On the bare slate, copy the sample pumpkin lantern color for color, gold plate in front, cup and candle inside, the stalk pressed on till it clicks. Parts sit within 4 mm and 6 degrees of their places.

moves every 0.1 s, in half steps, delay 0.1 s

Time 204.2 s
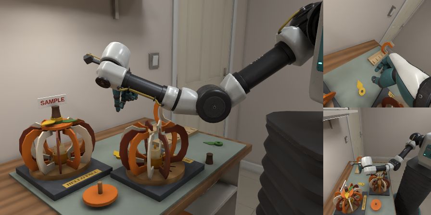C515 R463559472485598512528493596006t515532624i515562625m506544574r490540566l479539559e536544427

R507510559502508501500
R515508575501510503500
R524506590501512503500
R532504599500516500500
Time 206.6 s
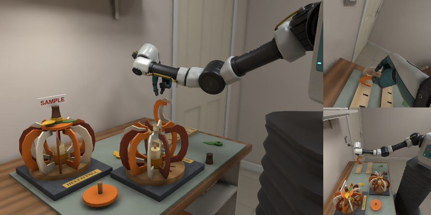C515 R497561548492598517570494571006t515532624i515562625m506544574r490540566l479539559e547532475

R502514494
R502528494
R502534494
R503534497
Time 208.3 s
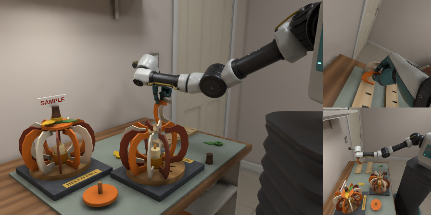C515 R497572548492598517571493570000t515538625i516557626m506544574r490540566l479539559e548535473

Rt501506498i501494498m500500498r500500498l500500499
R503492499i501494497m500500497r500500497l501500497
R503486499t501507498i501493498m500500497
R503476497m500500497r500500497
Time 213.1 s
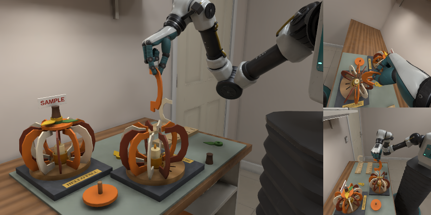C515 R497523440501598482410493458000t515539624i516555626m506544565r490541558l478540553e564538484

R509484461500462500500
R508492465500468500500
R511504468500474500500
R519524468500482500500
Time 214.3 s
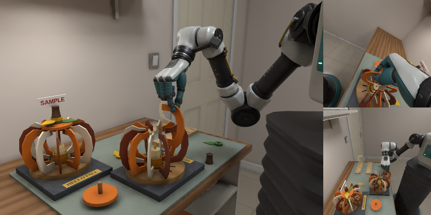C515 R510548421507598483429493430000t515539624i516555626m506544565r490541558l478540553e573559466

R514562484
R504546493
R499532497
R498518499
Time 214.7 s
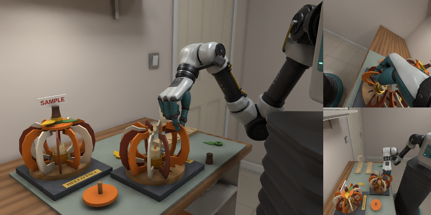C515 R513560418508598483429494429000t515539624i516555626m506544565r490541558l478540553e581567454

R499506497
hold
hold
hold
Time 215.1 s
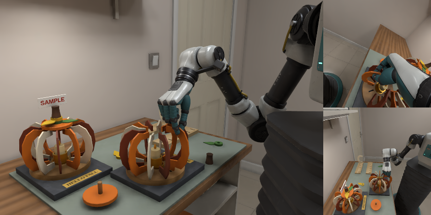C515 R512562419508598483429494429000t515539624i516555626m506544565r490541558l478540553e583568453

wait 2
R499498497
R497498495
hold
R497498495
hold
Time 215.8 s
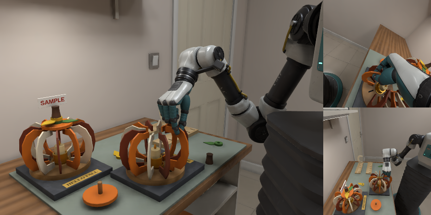C515 R512562418508598483429494429000t515539624i516555626m506544565r490541558l478540553e583568452

hold
R497496501499498502500
R494496506499496502500
R493498508
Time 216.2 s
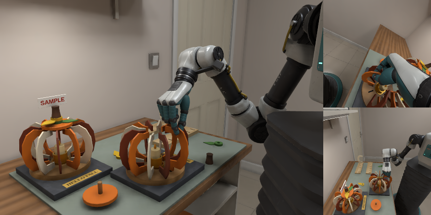C515 R512562418508598483430493429000t515539624i516555626m506544565r490541558l478540553e583568453

R494498504500498500500
R496498501
hold
hold
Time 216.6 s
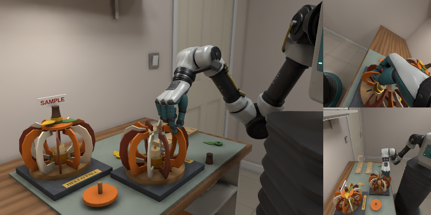C515 R511562420508598483431493428000t515539624i516555626m506544565r490541558l478540553e582567456

hold
R503498497
R504500495
R504502495
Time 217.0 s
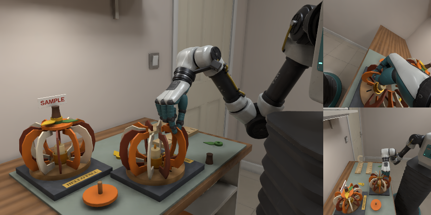C515 R511562420508598483431493428000t515539624i516555626m506544565r490541558l478540553e582567457

hold
R501502496
R499502496
R501504498
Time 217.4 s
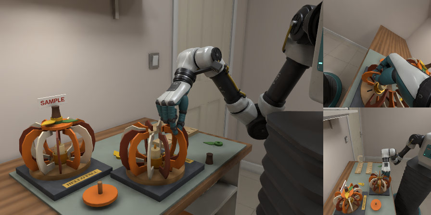C515 R511562420508598483431493428000t515539624i516555626m506544565r490541558l478540553e583567456

R501504498
R501504498
R499504496
hold
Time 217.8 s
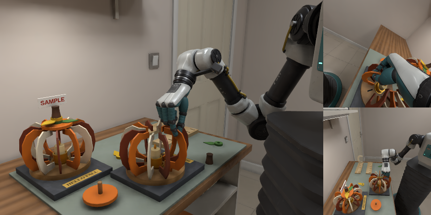C515 R511564420508598483431493428000t515539624i516555626m506544565r490541558l478540553e584567456

hold
R501498498
hold
hold
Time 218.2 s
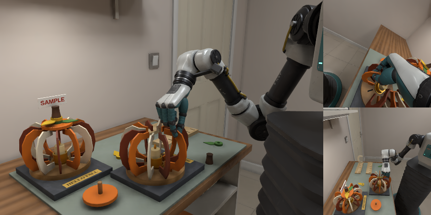C515 R511564420508598483431493428000t515539624i516555626m506544565r490541558l478540553e584568455

R499502497
R496506499
R496510499
R498510499
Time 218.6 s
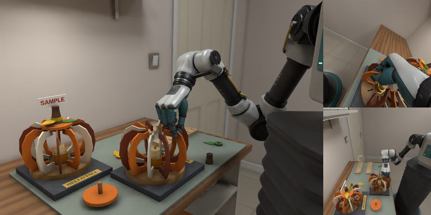C515 R511565420508598483431493428000t515539624i516555626m506544565r490541558l478540553e584568455

R501508498
R501504498t500505498i501495498r500501500
Rt500502500i500498500
Rt500499500i500501500r500499500
Rt500497500i499503500r500499500
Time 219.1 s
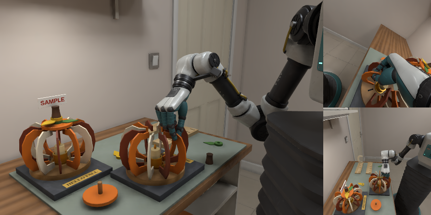C515 R511567420508598483431493428000t515539625i516556626m506544565r490542558l478540553e586568455

Rt500495500i499505500
Rt500493500i499507500m500500502r500500502l500499502
Rt500495500i499505500m500500504l501498503
Ri500502500m500500505r500501504l500499505
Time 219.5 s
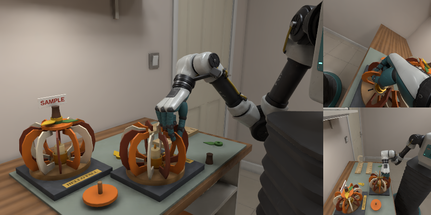C515 R511567420508598483431493428005t515533625i515561626m506544566r490540559l478540554e586568455

Rm500501504r500500504
Rm500501503
Rm500500502r500500502l501500502
R499490497m500500502r500500502
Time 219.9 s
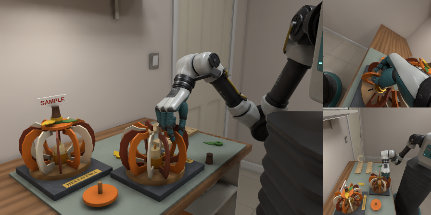C515 R511567420508598483431493428007t515532624i516562626m507545571r490541564l478539558e586568455

R499482497
R499464496m500500502
R499452497
R492448506500506500500m500499501
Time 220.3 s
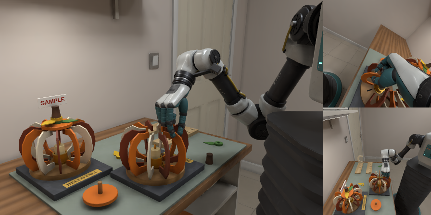C515 R511563420508598483431493428007t515532624i516562626m507544573r490541565l479539559e584567456

R482454517501514498500
R471470530501524498500
R464484539503530499500
R463494547503536499500
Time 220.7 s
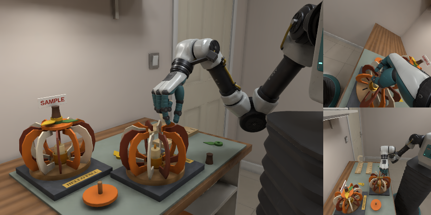C515 R507556425507598483424494436006t515532624i516562626m507544574r490541565l479539559e579563462

R464496549503540499500
R468496552503544499500
R471496554504544499500
R476496553504544501500
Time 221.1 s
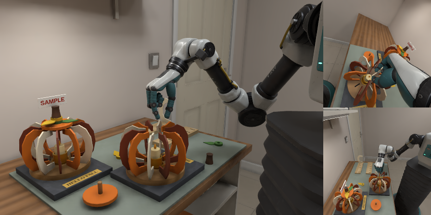C515 R500555435503598483409496458006t515532624i516562626m507544574r490541565l479539559e579560468

R477496556504544501500
R482498555502544501500
R481498557503544499500
R483498558503544499500
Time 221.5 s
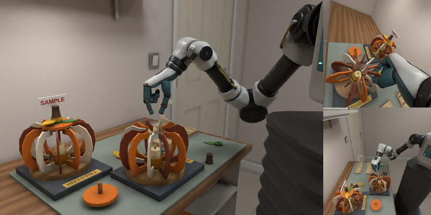C515 R496555446498599484401496487006t515532624i516562626m507544574r490541565l479539559e582558472

R482498559503544499500
R484500560502544501500
R486500561502544501500
R489500564502544501500
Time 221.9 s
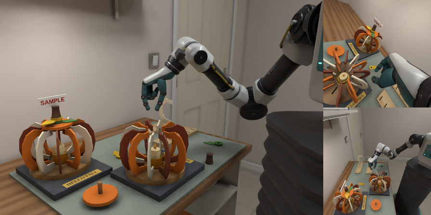C515 R492555459495599486401497516006t515532624i516562626m507544574r490541565l479539559e583556475

R490498562503544499500
R491500564503544499500
R492500563502542501500
R493500565502542501500
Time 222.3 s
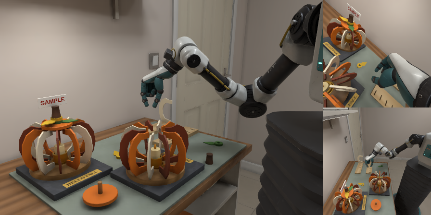C515 R490556472491599488410497544006t515532624i516562626m507544574r490541565l479539559e582554477

R495500566502544501500
R495500566502544501500
R497500566502544501500
R499500565502542501500
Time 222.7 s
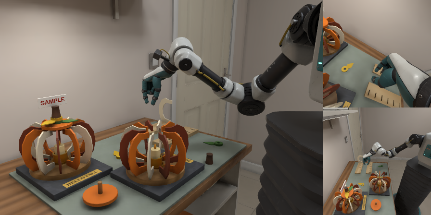C515 R489556485488599492427497568006t515532624i516562626m507544574r490541565l479539559e582553478

R499500565502544501500
R500502568502544501500
R503502566502544501500
R504502569502544501500
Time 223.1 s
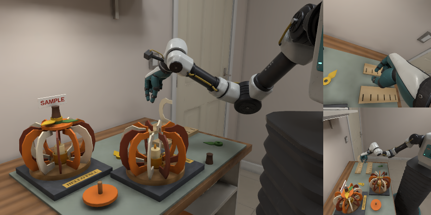C515 R489557499486599496449496586006t515532624i516562626m507544574r490541565l479539559e579551479

R505500567502544501500
R506502565502544501500
R507502566502544501500
R509502566502544501500
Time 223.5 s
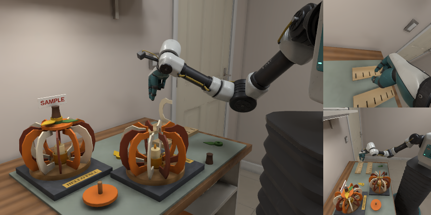C515 R490558512485599500477496597006t515532624i516562626m507544574r490541565l479539559e575550479

R511500567502542501500
R514500566504544501500
R514500566504544501500
R515502562502544501500
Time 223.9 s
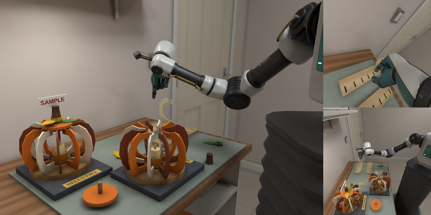C515 R492559526485599506506495600006t515532624i516562626m507544574r490541565l479539559e570547479

R517502563502544501500
R519500561502542501500
R521500562504542501500
R524500561504544501500
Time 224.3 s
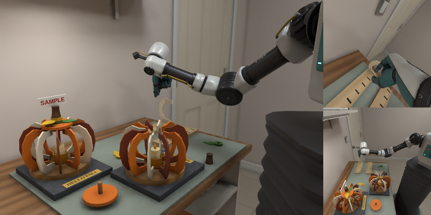C515 R495560539487599510534495594006t515532624i516562626m507544574r490541565l479539559e563543479

R525500557502542501500
R525498553502540501500
R525498546504534501500
R521498537504528501500
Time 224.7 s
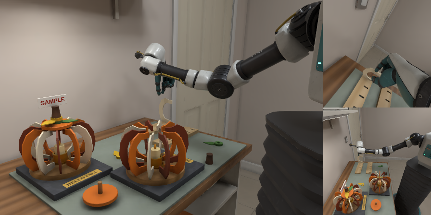C515 R500561550490599514558494581006t515532624i516562626m507544574r490541565l479539559e556537479

R520498528502522501500
R515496518502516501500
R512496508502510501500
R506496502
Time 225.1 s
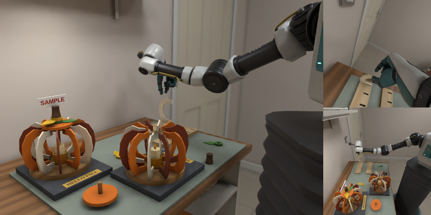C515 R503561556492598517569493572006t515532624i516562626m507544574r490541565l479539559e551532479

R504496499
hold
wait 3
R507494498
hold
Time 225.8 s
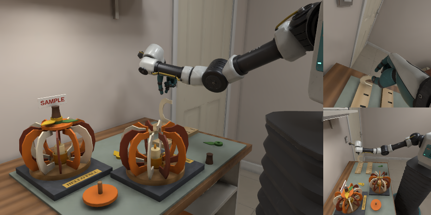C515 R503561556492598517570493571006t515532624i516562626m507544574r490541565l479539559e551531479

hold
hold
R504504495499502502500
R504514493
R504528495
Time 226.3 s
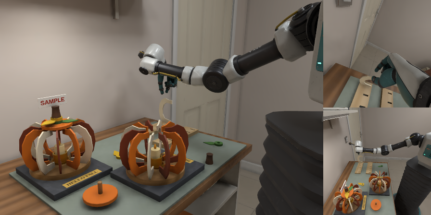C515 R503561556492598517570493571006t515532624i516562626m507544574r490541565l479539559e552531479

R503534497
R503534497500502500500
R503530497
R503520497
